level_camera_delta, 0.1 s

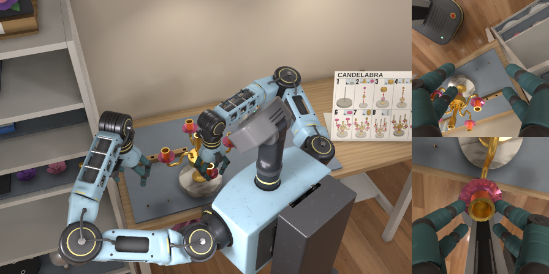R -6 1068 983, -1 100 2, 86 0 50, 35, tips 19 -26 131, 19 26 131, -19 25 131, -19 -25 131. L -243 926 838, 3 99 10, -97 0 24, 65, tips 18 40 131, 19 -41 131, -19 -40 131, -19 40 131. Base. Camera 1285, -2 68 73, 100 3 0

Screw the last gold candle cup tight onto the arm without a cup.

R500500500500500500500t500500500i500500501m500500500r500500500 L500500500500500500501t500500500i500499500m500500500r500500500 B500500500
